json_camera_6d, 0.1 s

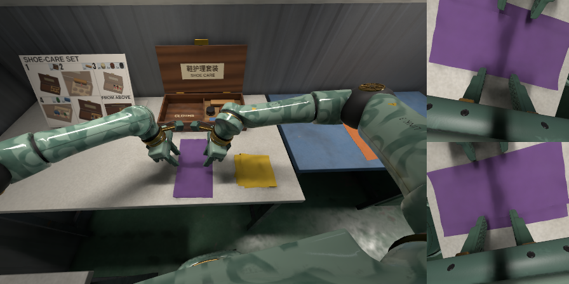R -25 60 582, -36 59 72, -4 -78 62, 38. L -138 59 584, 32 57 75, 4 79 -61, 38. Base. Head -12 52. Camera 1348, 0 -61 -79
{"right": {"position": [-0.025, 0.060, 0.582], "rotation": [-0.931, -0.198, -0.308, -0.040, -0.781, 0.623], "gripper": 0.038}, "left": {"position": [-0.138, 0.059, 0.584], "rotation": [0.945, -0.232, -0.230, 0.044, 0.788, -0.615], "gripper": 0.038}, "base": [0.000, 0.000, 0.000], "head": [-0.210, 0.909]}

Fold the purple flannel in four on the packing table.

{"right": {"position": [-0.025, 0.062, 0.583], "rotation": [-0.931, -0.199, -0.306, -0.038, -0.781, 0.624], "gripper": 0.038}, "left": {"position": [-0.137, 0.060, 0.584], "rotation": [0.945, -0.233, -0.228, 0.046, 0.788, -0.614], "gripper": 0.038}, "base": [0.000, 0.000, 0.000], "head": [-0.209, 0.909]}
